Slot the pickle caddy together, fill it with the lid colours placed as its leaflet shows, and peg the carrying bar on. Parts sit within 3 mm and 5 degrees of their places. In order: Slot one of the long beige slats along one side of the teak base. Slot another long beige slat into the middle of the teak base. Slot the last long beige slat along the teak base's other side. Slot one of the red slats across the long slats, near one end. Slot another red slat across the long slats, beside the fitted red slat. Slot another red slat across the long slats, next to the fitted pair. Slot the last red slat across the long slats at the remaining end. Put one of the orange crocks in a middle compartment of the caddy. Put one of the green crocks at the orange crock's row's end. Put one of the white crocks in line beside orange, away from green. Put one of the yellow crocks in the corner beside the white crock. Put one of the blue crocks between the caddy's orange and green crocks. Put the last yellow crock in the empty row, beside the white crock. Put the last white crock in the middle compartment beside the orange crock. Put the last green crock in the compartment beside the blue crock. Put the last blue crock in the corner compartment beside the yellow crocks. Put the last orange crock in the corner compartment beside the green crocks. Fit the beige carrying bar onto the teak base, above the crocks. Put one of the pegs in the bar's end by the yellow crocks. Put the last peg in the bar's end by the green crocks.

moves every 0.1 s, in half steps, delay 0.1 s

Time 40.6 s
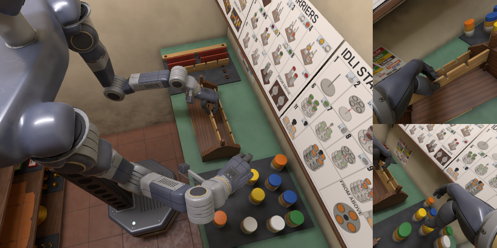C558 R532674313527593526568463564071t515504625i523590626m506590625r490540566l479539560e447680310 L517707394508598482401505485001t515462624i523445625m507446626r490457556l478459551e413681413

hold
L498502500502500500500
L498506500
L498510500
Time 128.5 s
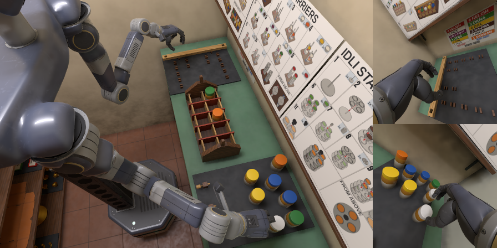C558 R544702278513599502598487512059t515510624i524583625m506583625r490540566l479539560e451679309 L480687486525596510428526436045t515483624i524423625m506423625r490459566l478461559e414682408

hold
hold
hold
hold
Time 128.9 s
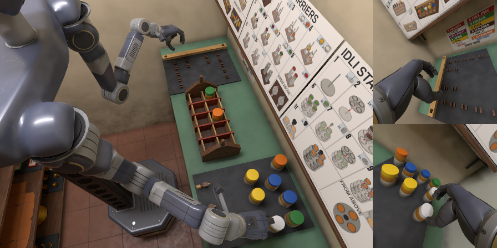C558 R544704278513599501598486512059t515510624i524583625m506583625r490540566l479539560e450679309 L480687487525596510428525436045t515483624i524423625m506423625r490459566l478461559e413682408

hold
R500498502
hold
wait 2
R496516498
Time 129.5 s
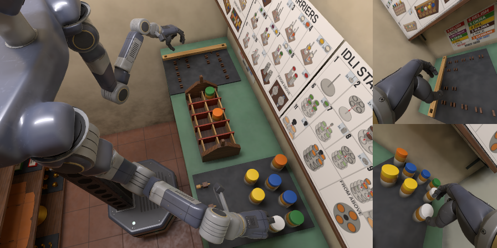C558 R545703278513599501598486512059t515510624i524583625m506583625r490540566l479539560e450679309 L480687487525596510428526436045t515483624i524423625m506423625r490459566l478461559e413682408

R494530498t500501500i500499500
R496534498502500498500t500506500i500497500m500497500r500500499l500500499
R498530500t500503500r500500501l501500500
R498524500t500510500i500489500m500489500r500500501
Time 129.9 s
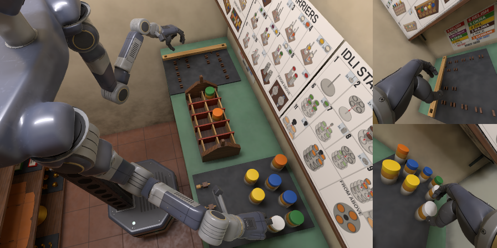C558 R544710278514599502598486512054t515513625i524581625m506582625r490540566l478539559e448680309 L480687487525596510428526436045t515483624i524423625m506423625r490459566l478461559e414682408

R498514500t500503500i500498500m500498500r501500500
R498508500t500509499i499496499m500497499r500500497l500500498
R498504500t501512498i499496499m500496499
R500502500t501513498m500495499r500500497l501500497
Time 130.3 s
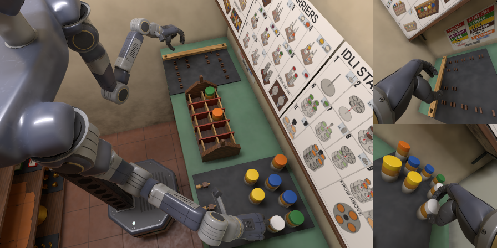C558 R544713278514599502598486512043t515519624i523576625m506577625r490540565l479539558e447680309 L480687487525596510428526436045t515483624i524423625m506423625r490459566l478461559e414682408

Rt501513498i500493500m500493499r500500497
Rt501513498r500500497l501501497
Rt501514498i499492499r500500497
R498496500i499493499r500500497l500500498
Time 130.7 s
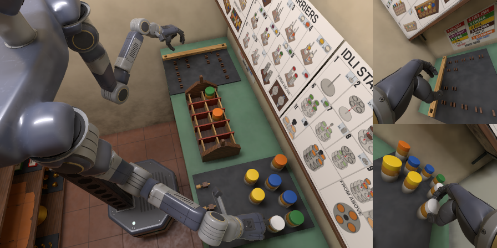C558 R544713278514599502598486512040t515520624i524574626m506575625r490540561l480540555e447680309 L480687487525596510428526436045t515483624i524423625m506423625r490459566l478461559e414682408

R498472500r500500497l500500498
R498442500
R498414502
R498400506t501514497r499501498l500501499
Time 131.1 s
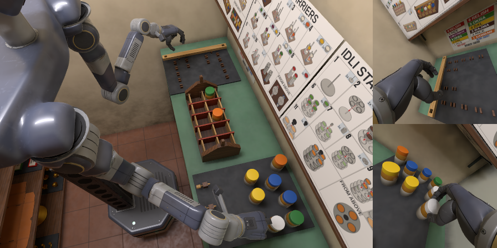C558 R544705278514599502598486512040t515520625i524574626m506575625r491540558l479540553e448680309 L480687486525596510428525436045t515483624i524423625m506423625r490459566l478461559e414682408

R497402522
R498414542
R498438564500498500500r500502499l500501499
R497462582
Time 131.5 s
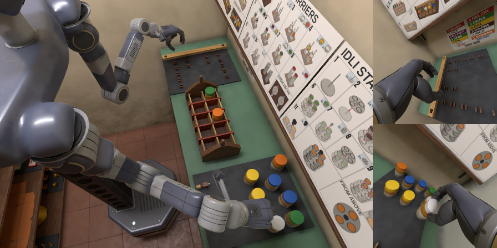C558 R544685284515599502598485512040t515520624i524574626m506575625r490541557l479541552e454678310 L480687486525596510428526436045t515483624i524423625m506423625r490459566l478461559e413682408

R492478598500496502500
R492482604
R490486606500498500500
R490490606
